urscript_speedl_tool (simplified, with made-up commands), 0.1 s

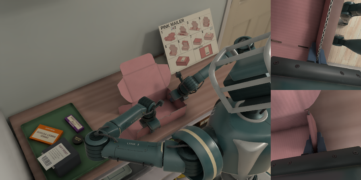R 198 986 1004, -27 87 41, 84 0 54, 9. L 74 1001 807, 15 98 16, 53 6 -85, 3. Base. Camera 1021, 0 68 74, 100 0 0

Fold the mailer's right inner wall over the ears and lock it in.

right: speedl(in_tool([-0.006, 0.001, 0.018, 0.00, 0.00, 0.00]), a=5)
right: rq_move(236)
left: speedl(in_tool([0.000, 0.000, 0.000, 0.00, 0.00, 0.00]), a=5)
left: rq_move(255)
set_base([0.000, 0.000, 0.00])
